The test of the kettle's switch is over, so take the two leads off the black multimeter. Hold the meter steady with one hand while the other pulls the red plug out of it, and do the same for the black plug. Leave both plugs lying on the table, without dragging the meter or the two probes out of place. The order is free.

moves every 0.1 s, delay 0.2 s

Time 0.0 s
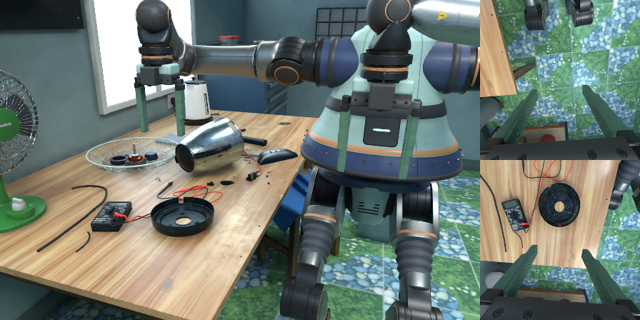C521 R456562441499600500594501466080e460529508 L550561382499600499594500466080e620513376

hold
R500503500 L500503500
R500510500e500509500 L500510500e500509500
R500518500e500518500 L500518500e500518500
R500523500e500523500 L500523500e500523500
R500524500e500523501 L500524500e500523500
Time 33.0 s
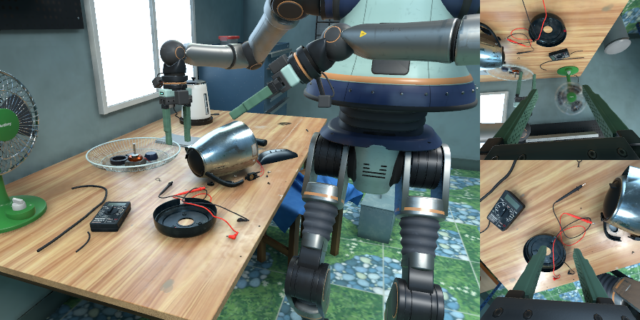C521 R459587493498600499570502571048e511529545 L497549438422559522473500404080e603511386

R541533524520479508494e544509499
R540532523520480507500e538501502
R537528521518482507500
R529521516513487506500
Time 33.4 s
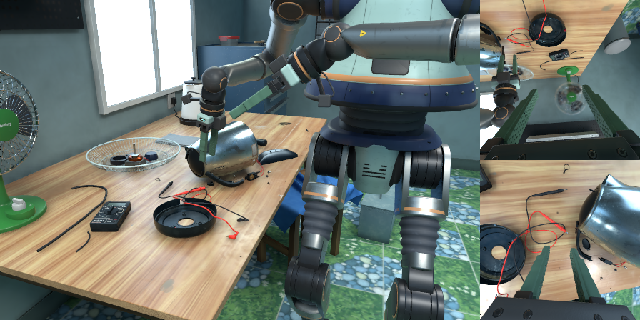C521 R477601504482595526545485588036e529532546 L497549438422558522473500404080e603510386

R519514510508492504500
R509508505504496501500
R503503502501498500497
R500500500500500500497
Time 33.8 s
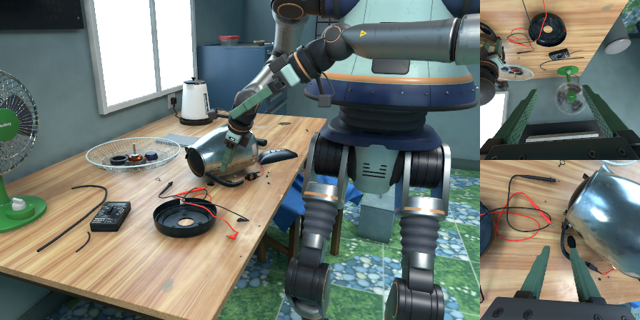C521 R486608508472589536534475591036e534530547 L497549438422558522473500404080e603510386

hold
hold
hold
hold
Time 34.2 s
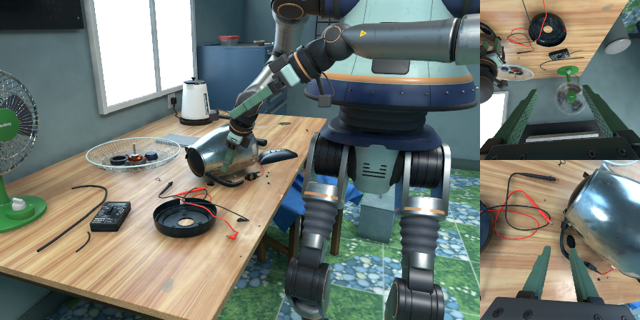C521 R486608508472589536534475591033e534530547 L497549438422559522473500404080e603510386

hold
R500500501
hold
R500500501
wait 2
R496509504502499500500
R491517508504498500495
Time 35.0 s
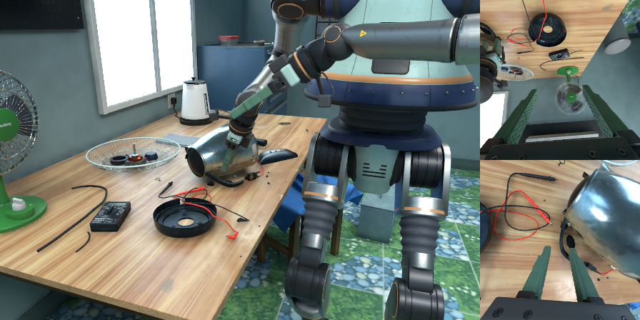C521 R486608509472589535534475591033e534529547 L497549438422559522473500404080e603510386

R489521510505497500500
R489522510505497500500
R492518509504498500500
R495513506
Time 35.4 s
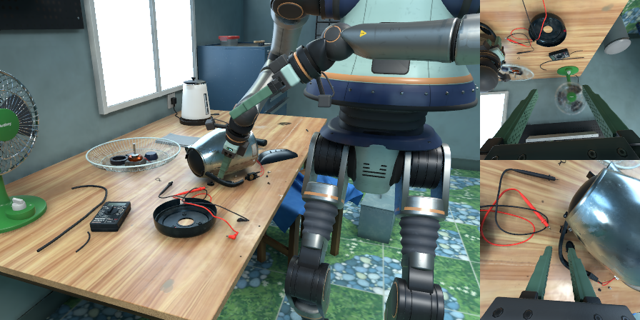C521 R482618513470586541530467590028e530533545 L497549438422559522473500404080e603510386

R496511505
R496511505
R496510505
R497509505
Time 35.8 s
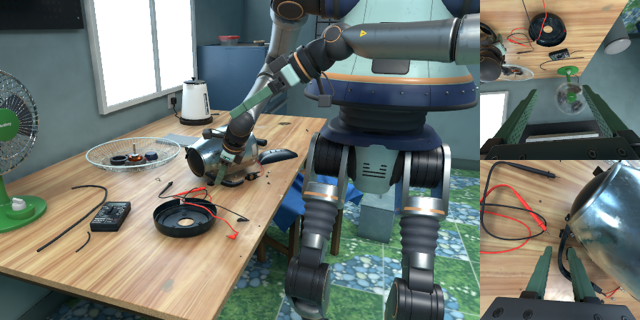C521 R480622515470586542530467589028e528534544 L497549438422559522473500404080e603510386

hold
R500502501
hold
R500500500500500500472
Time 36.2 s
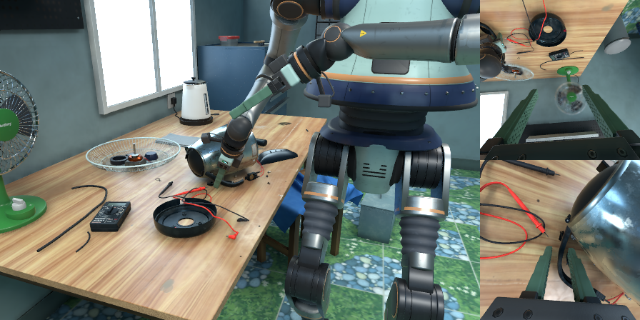C521 R479625517470586542530467590028e528535544 L497549438422559522473500404080e603510386

Re504501500
hold
hold
hold
hold
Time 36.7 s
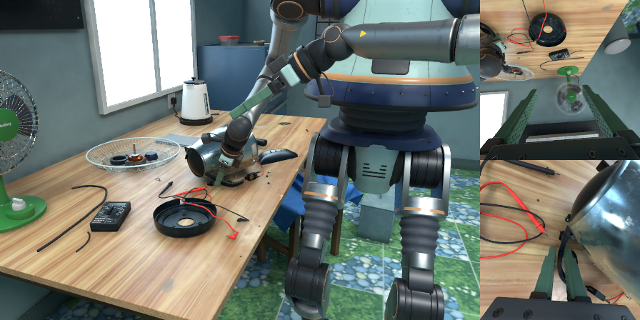C521 R479625517470586542530467589010e529535543 L497549438422558522473500404080e603510386

hold
hold
R499498501498500498500
R499496501496500496500
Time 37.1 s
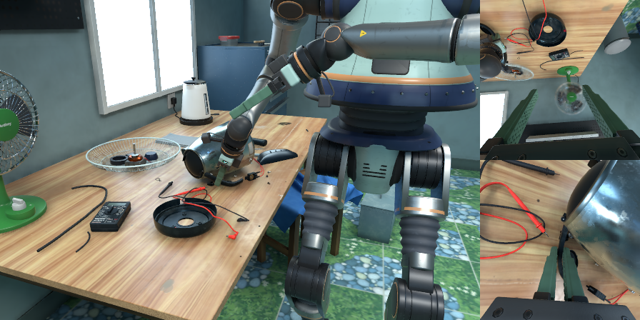C521 R479625517470586541530468590009e529535543 L497549438422558522473500404080e603510386

R498493502495500494500
R497492503494500492500
R497490503492501490500
R496489504491501490500e497485509
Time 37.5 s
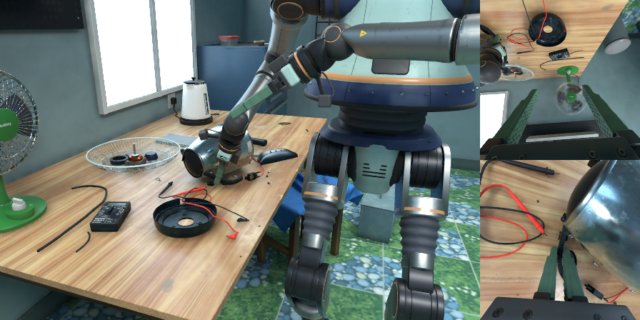C521 R478622517478592533528473592009e527529547 L497549438422558522473500404080e603510386

R496488504490501490500e503490506
R495487505490501489500e504492505
R494486506489502489500e502494503
R493486507489502489500e501497501
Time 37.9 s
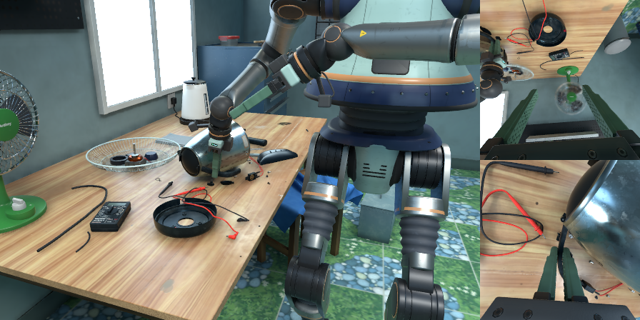C521 R476617519495598518527484595009e526524551 L497549438422559522473500404080e603511386

R493486507490501489500e499501499
R493486507489501489500e496504498
R492487507489502490500e495507496
R492488508490502491500e493510494
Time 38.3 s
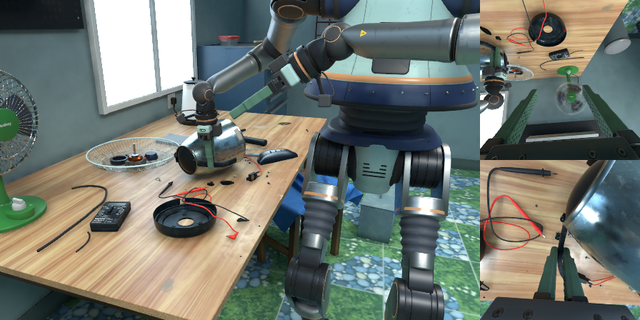C521 R473610522513599501527496596009e526524551 L497549438422558522473500404080e603511386

R493490507491501492500e492511493
R493491506492501492500e491511493
R494493506494502494500e490509493
R495494504495501495500e492506495
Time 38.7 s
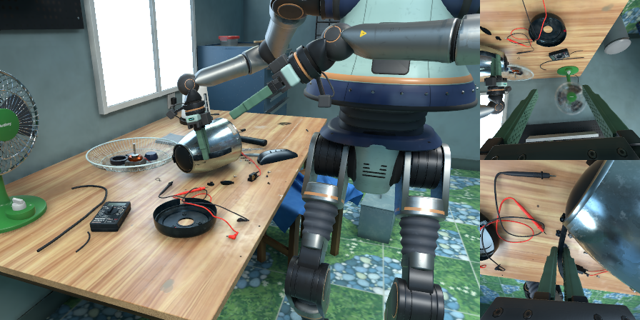C521 R470605525526595486529506596009e522528548 L497549438422559522473500404080e603511386

hold
R500499501
hold
hold
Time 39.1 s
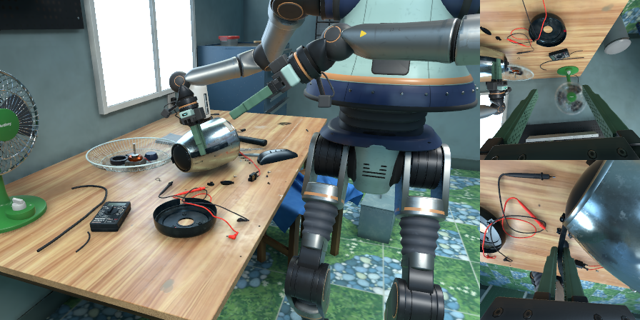C521 R469604526530594482530509595009e519530546 L497549438422559522473500404080e603511386

R501501500501501501500
R501502499502501501500
R502502499502500501500
R501502499501500501525
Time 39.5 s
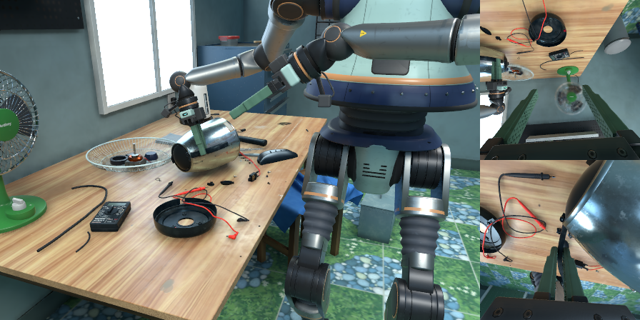C521 R469604526529594482530509595009e520530547 L497549438422559522473500404080e603511386

hold
hold
hold
hold
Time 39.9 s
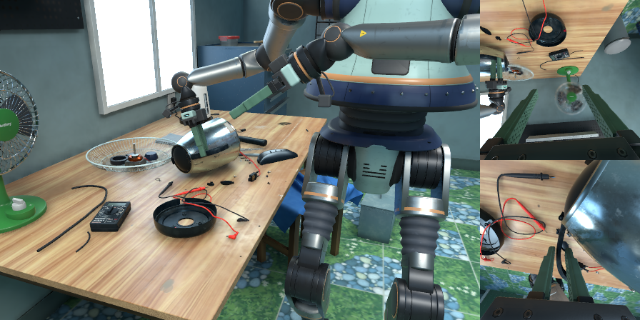C521 R469605526528595484530508595027e521530547 L497549438422558522473500404080e603511386

hold
hold
hold
hold
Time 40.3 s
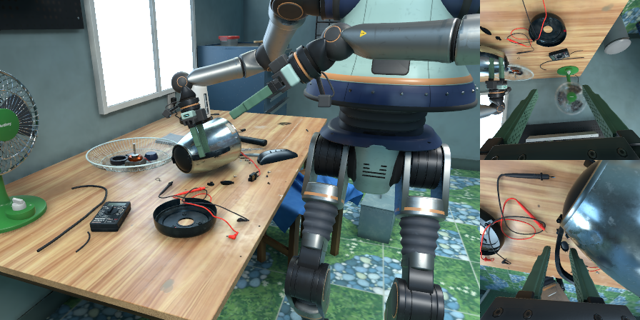C521 R469605526528595484530508595034e521530546 L497549438422559522473500404080e603511386

hold
hold
R499491500
R498481500500500500508
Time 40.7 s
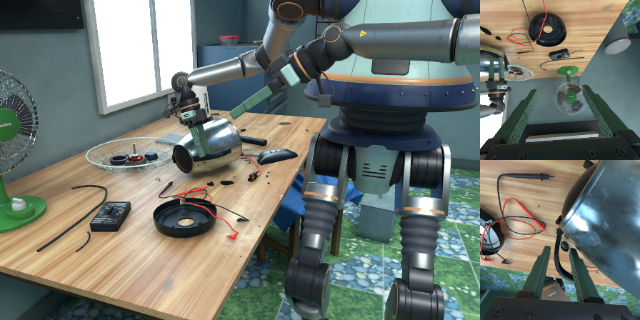C521 R469605525528595483530508595034e521530547 L497549438422559522473500404080e603511386

R498476500
R499474498500500500521
R500472496
R501470495500500500519
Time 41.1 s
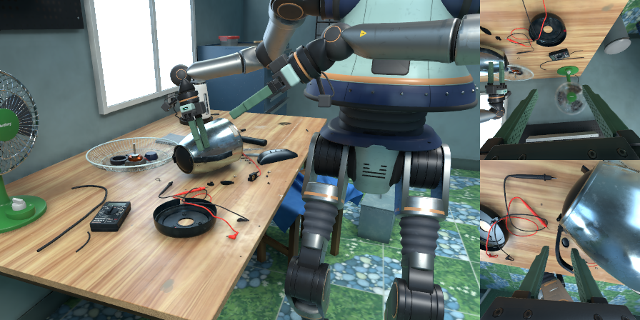C521 R468595525528595484530508595051e521526549 L497549438422559522473500404080e603511386

R501470495
R502471495500500499516
R502475495
R501479495
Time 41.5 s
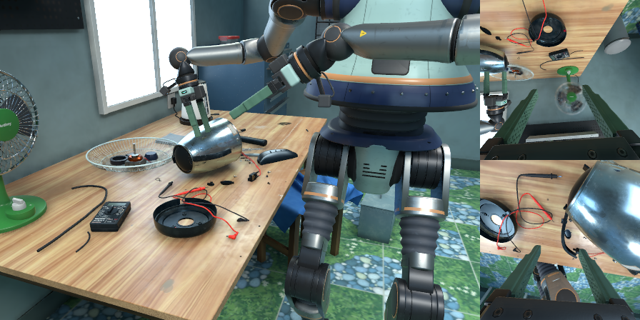C521 R469583523528595484530508595074e522522551 L497549438422558522473500404080e603511386

R500488498
hold
R500500500
hold
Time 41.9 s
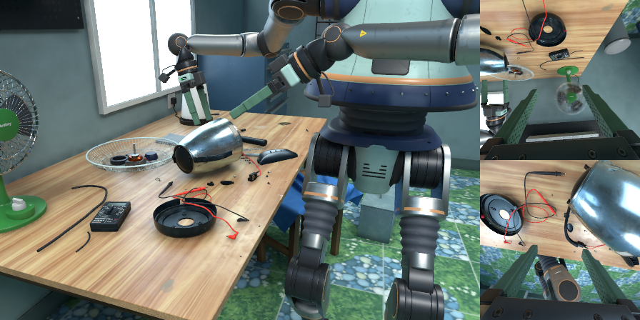C521 R469576522528595484530507595080e521520552 L497549438422558522473500404080e603511386

hold
hold
hold
hold
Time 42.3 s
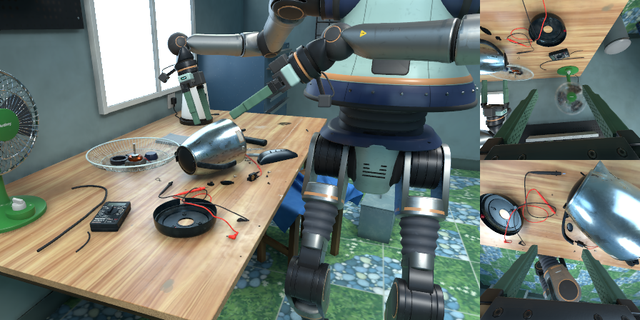C521 R469576522528595484530507595080e521520552 L497549438422559522473500404080e603511386

hold
hold
hold
hold
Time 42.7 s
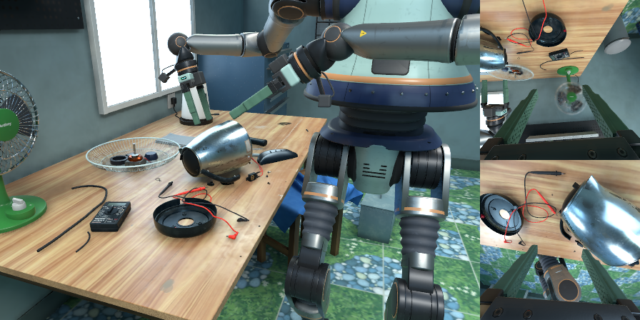C521 R469576522528595484530507595080e521520552 L497549438422559522473500404080e603511386

hold
hold
hold
hold
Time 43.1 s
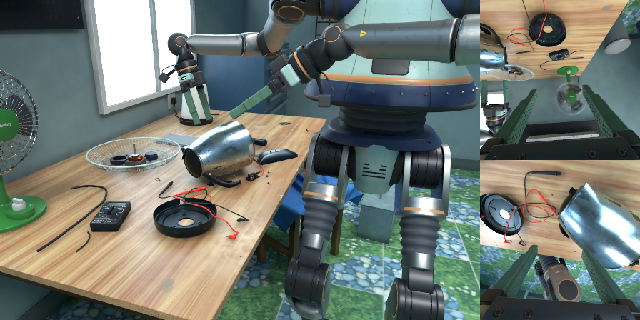C521 R469576522528595484530507595080e521520552 L497549438422559522473500404080e603511386

hold
hold
hold
R505507494504499505492
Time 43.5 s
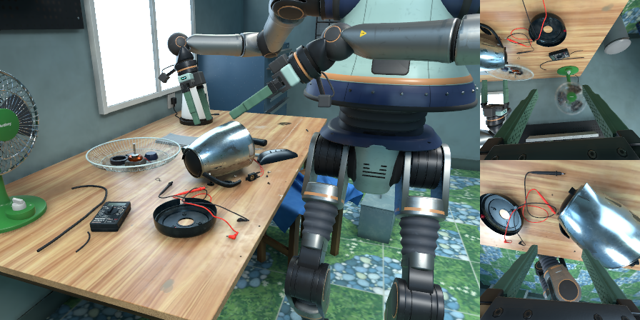C521 R469576522528595484530507595080e521520552 L497549438422559522473500404080e603511386

R511515488509499509478e520511496
R516521483513499513500e528521490
R517524480515499516478e531522488
R517525479515498517500e531520486
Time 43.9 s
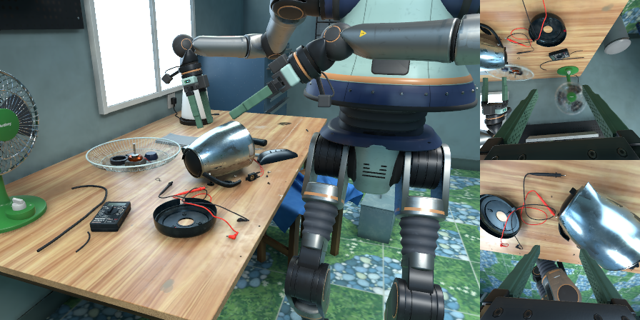C521 R473580519519598493529501596062e529525550 L497549438422558522473500404080e603510386

R516527482515498517486e531522481
R513531487517499518500e530520480
R511534492518499519494e526515482
R508537497518498519500e521512484
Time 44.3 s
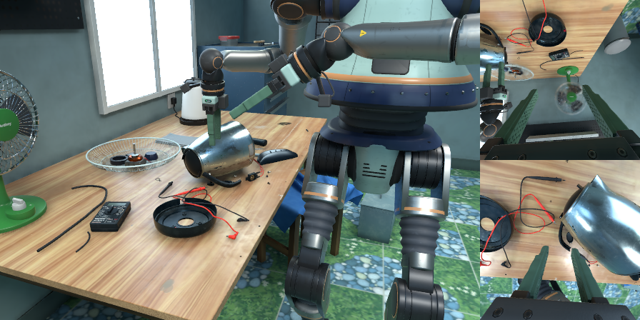C521 R480592510493598516528486595036e543534543 L497549438422559522473500404080e603510386

R506538501517498518500e513510487
R504530502513498514500e503507492
R502520502509498510500e500506494
R501509501505499505500e500504497
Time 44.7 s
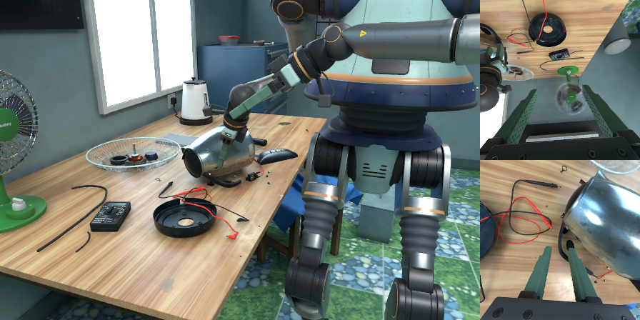C521 R484608509467586539532471590030e548538537 L497549438422559522473500404080e603510386

R500502500501500502497
R500500501500500500497
hold
hold
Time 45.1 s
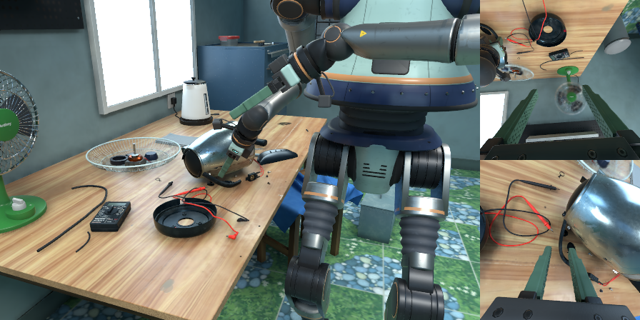C521 R484612509461581544533468589027e548539536 L497549438422559522473500404080e603510386

hold
R497505503
R495510506
R494511506
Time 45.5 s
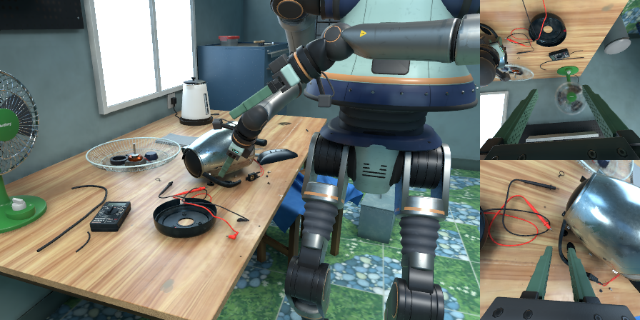C521 R483614510461581544533468589027e548540536 L497549438422558522473500404080e603510386

R494511506
R495512507
R495512506
R495511506
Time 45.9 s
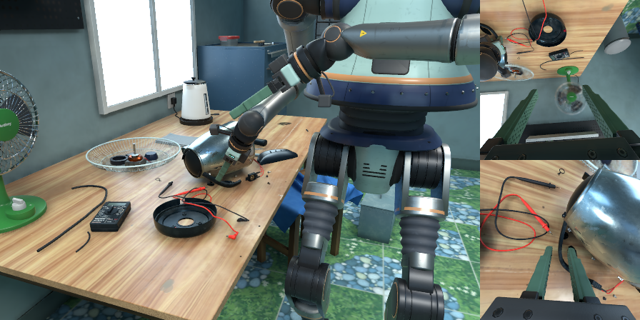C521 R481618512461581544533468589027e546540536 L497549438422559522473500404080e603510386

R494511506
R494511506
R495510505
R498506503
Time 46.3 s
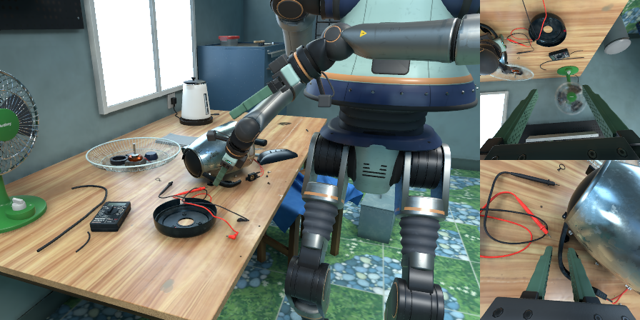C521 R478623515461581544533468589027e544541536 L497549438422559522473500404080e603510386

hold
hold
R500500500500500500473
hold
hold
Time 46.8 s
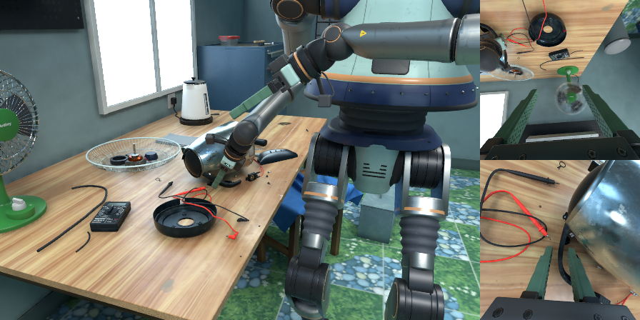C521 R478625516461581544533468589027e543541536 L497549438422559522473500404080e603510386

hold
hold
hold
hold
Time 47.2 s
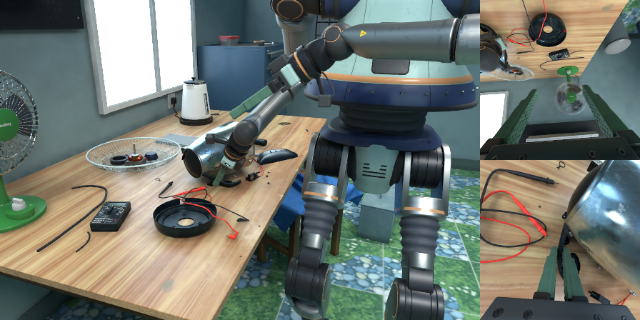C521 R478625516461581544533468589009e543541536 L497549438422559522473500404080e603510386

hold
R499498500497500498500
R499495501495501495500
R499492502492501492500
R499490502491501491500
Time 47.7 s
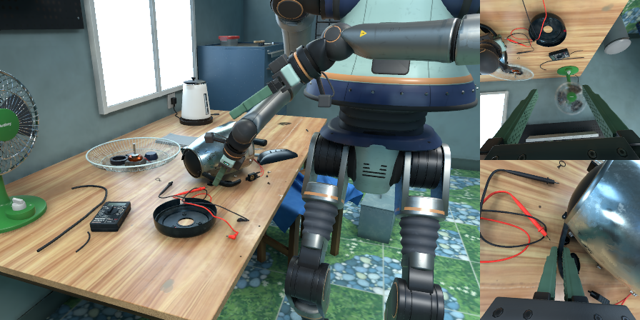C521 R478624516465584541533470590009e542540538 L497549438422558522473500404080e603510386

R499488503490501490500e493485514
R500486503488502489500e493484514
R500485503488502488500e496486511
R500485504488502488500e499492506
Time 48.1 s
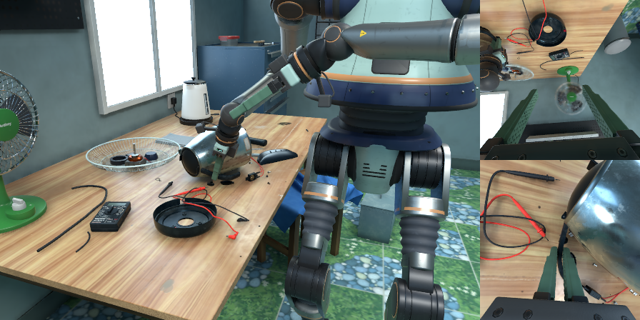C521 R477618517479594526530481594009e539533544 L497549438422558522473500404080e603511386

R500485504488503488500e500496503
R500485505488503488500e498498502
R498484506488502488500e496501500
R496484506488502488500e492504498
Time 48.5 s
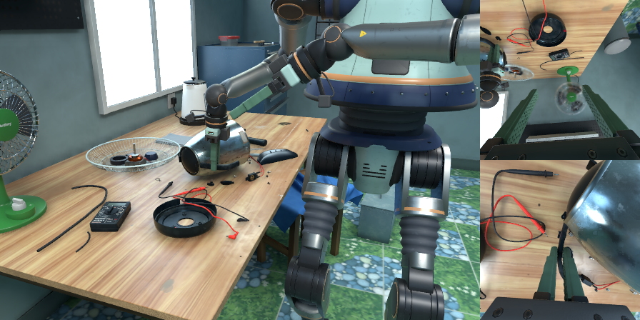C521 R477611519500600505530495595009e538530547 L497549438422558522473500404080e603511386

R495485507488502488500e488506497
R494486508488502488500e484506497
R492486509489502489500e478503499
R490487510490502489500
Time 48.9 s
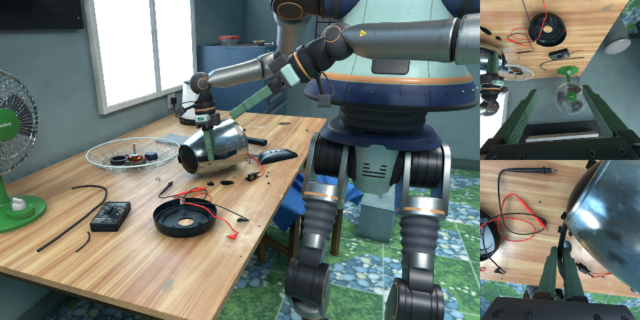C521 R474605522517598488531507595009e533532545 L497549438422558522473500404080e603510386

R489488511490502490500
R489489511490502490500
R490490511492502491500
R490492510493501492500e474492500
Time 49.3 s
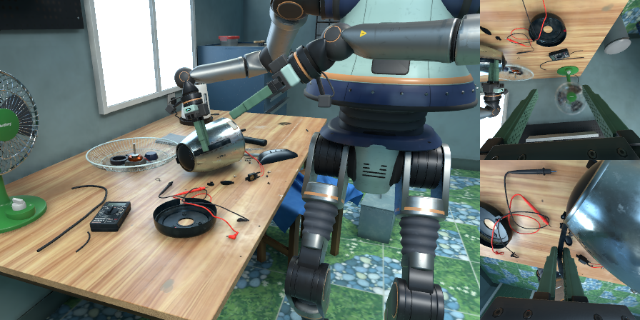C521 R470599526531590471536517592009e521531546 L497549438422558522473500404080e603510386

R492494509494501494500e477492500
R494495507495501495500
R497497504
hold
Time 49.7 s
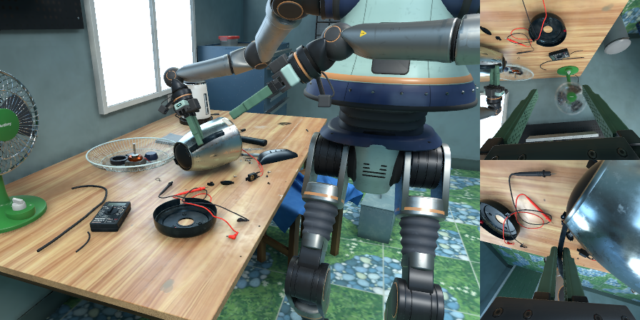C521 R466596530540583461539523589009e511528545 L497549438422558522473500404080e603510386

R500500501
hold
R500501500500500499540
R500501500500500499540
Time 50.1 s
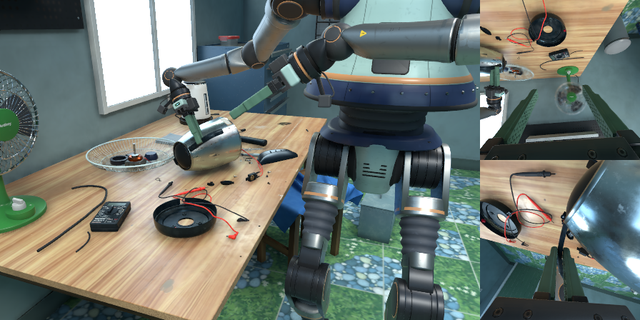C521 R466596530540583461539523589009e510528545 L497549438422559522473500404080e603510386

R500500500500501500540
R500500500501500500536
R500500500501500500500
hold
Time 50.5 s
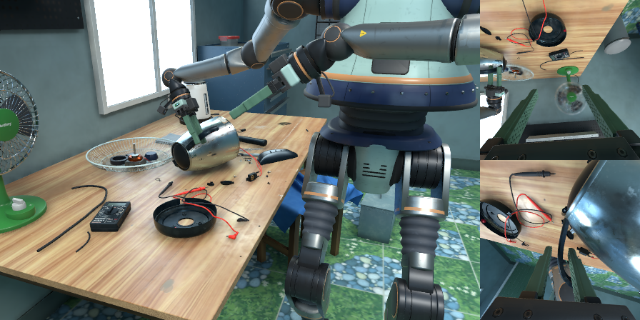C521 R466596530541583461539522589042e510528545 L497549438422558522473500404080e603510386

hold
hold
hold
hold
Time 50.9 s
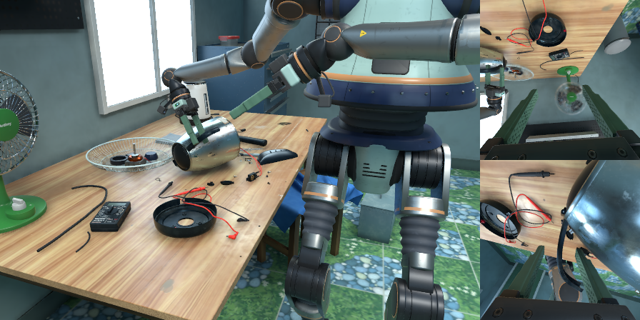C521 R466596530541583461539522589056e510528545 L497549438422559522473500404080e603510386

hold
hold
hold
hold
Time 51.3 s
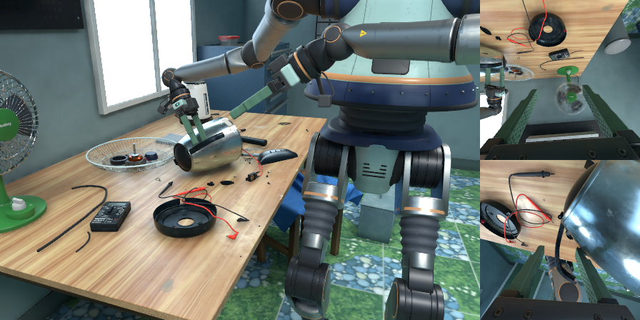C521 R466596530541583461539522589056e510528545 L497549438422559522473500404080e603510386

hold
hold
hold
hold
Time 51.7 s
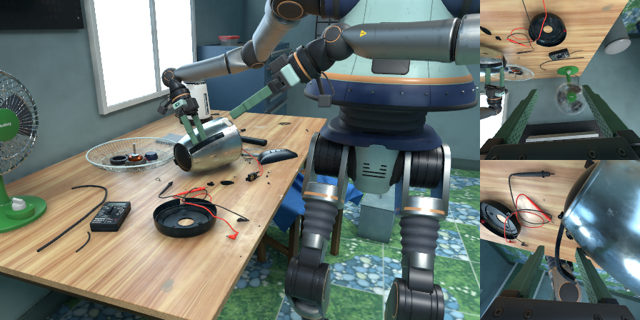C521 R466596530541583461539522589056e510528545 L497549438422559522473500404080e603510386

hold
hold
hold
R501500499
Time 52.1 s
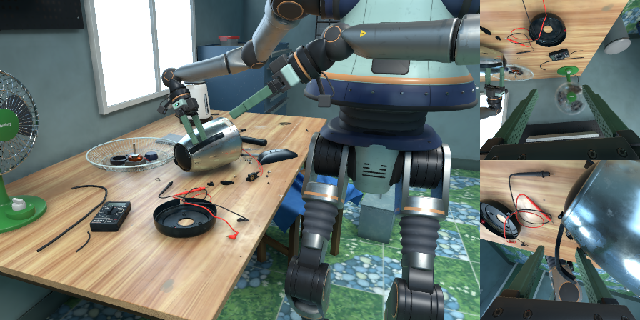C521 R466596530541583461539522589056e510528545 L497549438422559522473500404080e603510386

hold
R501500499
hold
R501500499
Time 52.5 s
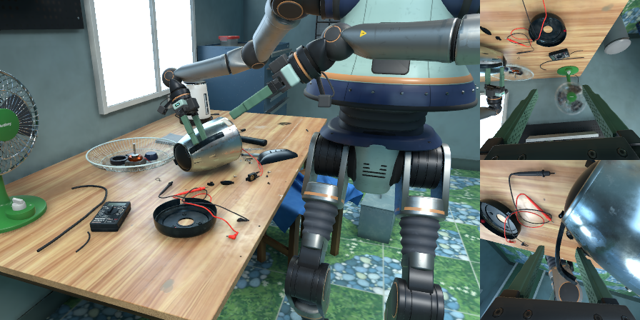C521 R466596530541583461539522589056e511528545 L497549438422559522473500404080e603510386

hold
R501500499
R501500499
R501500499
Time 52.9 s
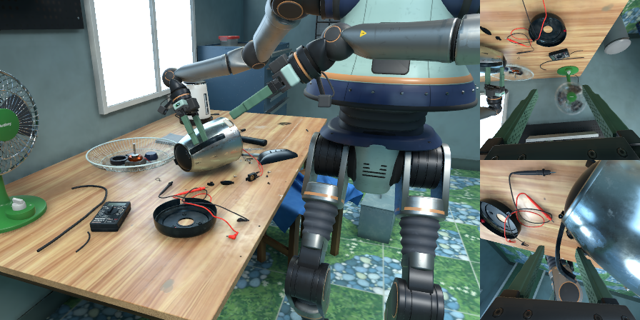C521 R466596530541583461539522589056e511528545 L497549438422559522473500404080e603510386

hold
R501500499
R502500499
hold
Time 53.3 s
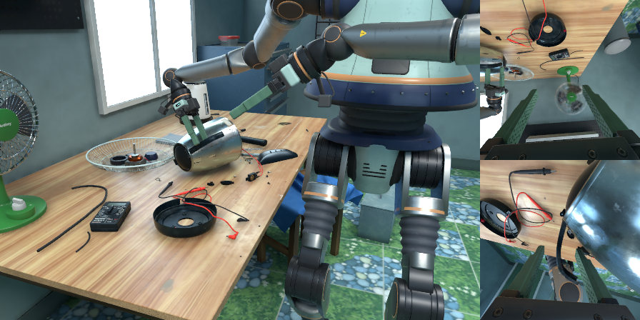C521 R467596529541583461539522589056e511528545 L497549438422559522473500404080e603510386

R501500499
hold
R501500499
hold
